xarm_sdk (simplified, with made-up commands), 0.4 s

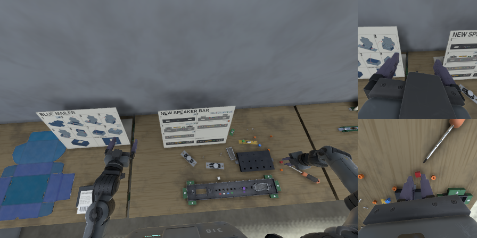R 226 -713 57, 0 0 -100, -99 -16 0, 20. L 371 252 312, 89 -6 -46, -15 -98 -15, 94. Base. Head -4 68. Camera 217 -4 945, 38 -3 -93, -7 -100 0
right.set_servo_cartesian([226.2, -713.0, 56.7, -179.9, 0.1, -80.9])
right.set_gripper_position(185)
left.set_servo_cartesian([370.5, 252.2, 311.9, -162.4, -61.4, -24.0])
left.set_gripper_position(850)
base.move(0.0, 0.0, 0.0)
head.move(-4.0, 67.9)

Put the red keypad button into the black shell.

right.set_servo_cartesian([225.1, -712.4, 34.8, -179.9, 0.0, -80.9])
left.set_servo_cartesian([370.5, 252.0, 311.9, -162.4, -61.4, -24.0])
base.move(0.1, 0.0, 0.0)
